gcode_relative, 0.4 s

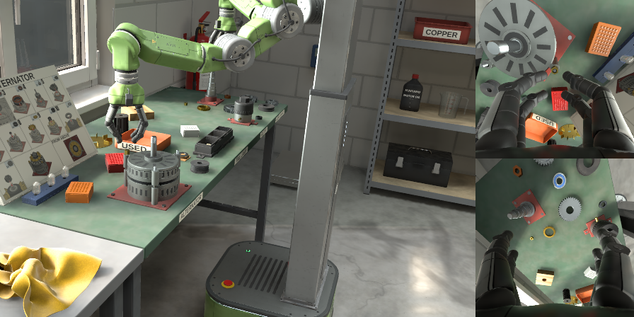R 398 -412 241, 0 0 -100, -88 48 0, 126, tips 19 -74 147, 18 74 147, -18 74 147, -18 -74 146. L 363 475 143, 0 0 -100, 85 53 0, 23, tips 18 20 147, 18 -20 147, -18 -19 147, -18 19 147. Base. Camera -297 1672 614, 26 -90 -36, -95 -30 8

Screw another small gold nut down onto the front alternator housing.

T1 G91 G1 X35.8 Y12.2 Z-38.4 A-0.2 B0.3 C14.1 S102.3
T1 M100 (thumb) 0.0 14.1 0.4
T1 M100 (index) 0.0 -15.4 0.4
T1 M100 (middle) 0.0 -15.4 0.4
T1 M100 (ring) 0.0 16.4 0.3
T2 G91 G1 X2.6 Y-5.1 Z8.9 A0.0 B-0.2 C12.3 S23.3
